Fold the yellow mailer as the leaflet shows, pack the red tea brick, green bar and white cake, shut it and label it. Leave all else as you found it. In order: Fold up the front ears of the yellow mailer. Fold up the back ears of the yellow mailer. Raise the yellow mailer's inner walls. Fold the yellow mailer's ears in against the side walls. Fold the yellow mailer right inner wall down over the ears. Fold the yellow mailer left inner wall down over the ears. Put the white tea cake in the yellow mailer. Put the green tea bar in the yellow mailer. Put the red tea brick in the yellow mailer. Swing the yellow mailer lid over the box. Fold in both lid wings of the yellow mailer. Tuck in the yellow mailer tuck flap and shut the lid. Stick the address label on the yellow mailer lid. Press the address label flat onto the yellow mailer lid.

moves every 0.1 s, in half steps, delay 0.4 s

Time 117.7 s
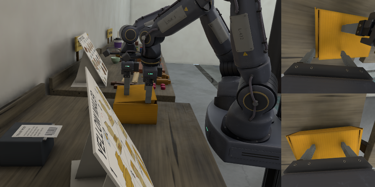C517 R489570509500600500498500600088e559478526 L510566485499598521497479598088e559468426

R506496506500502500500 L504532480
R504482514 L504530490496502500500
R502468522 L504528496
R500462524 L504528498
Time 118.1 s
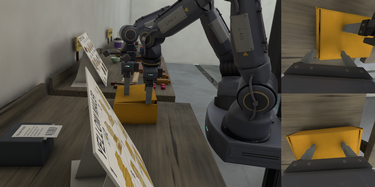C517 R489570509500600500498500600088e559478526 L510568484499598520497480598088e559468426

R500470518 L502518498498500500500
R500484510
hold
hold
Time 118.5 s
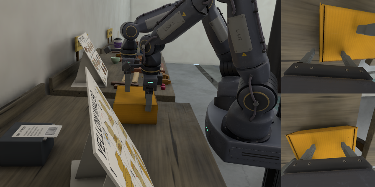C517 R490566512500600500499500600088e560477527 L511574482499598518499482598088e556469427

R502498500
hold
hold
hold
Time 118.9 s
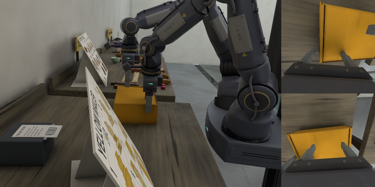C517 R490563514500600500499500600088e561476529 L510574482499598520499480598088e556469427

R500498510500484500460 L502482498494498498500
R498498520498468500460 L498454494494494500460
R498498526498462500460 L488446486496488504460
R500498526498460500500 L480460476498482506460
R498498524498462500500 L468484466500474508460
R496498524498462500460 L460498458502466510471
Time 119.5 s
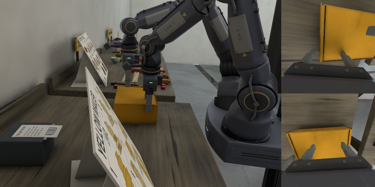C517 R489563515500600500491500600088e561476530 L510572481499598519498481598088e556469427

R498498524498462500460 L458504454502464510500
R498498524498462500460 L458504454502464510500
R498498526498460500460 L456504452502464512500
R498498526498462500500 L456504452500464512500
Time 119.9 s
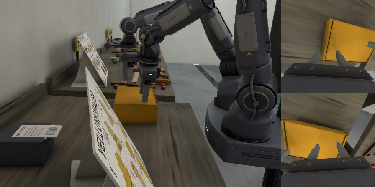C517 R488562520501600499463502593051e560476535 L505565476492598517483482597048e562467424

R498498524498462500500 L460504452500464512500
R498500524498462500500 L458504452502464512500
R498500524498462500500 L458504452502464512500
R498498524498462500500 L458506452502464512500
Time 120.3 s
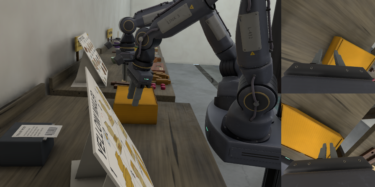C517 R488562525502600497438503578004e559477541 L495567465480597515460478589040e563467423

R498498526498462500500 L458504452502464512500
R498498524498462500500 L458504452500464512500
R498498526498460500500 L458504450500464512500
R498498526496460500500 L460504450502464510500
